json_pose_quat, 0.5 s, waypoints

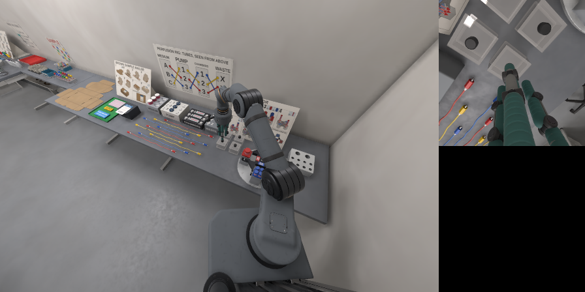R 656 115 914, -1 -1 -100, -60 -80 1, 31. Base. Camera 16 166 1632, 61 -3 -79, -5 -100 0
{"arm": {"position": [0.656, 0.115, 0.914], "rotation": [0.004, 0.949, -0.316, -0.004], "gripper": 0.031}, "base": [0.000, 0.000, 0.000]}

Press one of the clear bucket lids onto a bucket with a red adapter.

{"arm": {"position": [0.658, 0.116, 0.903], "rotation": [0.001, 0.949, -0.315, 0.002]}}
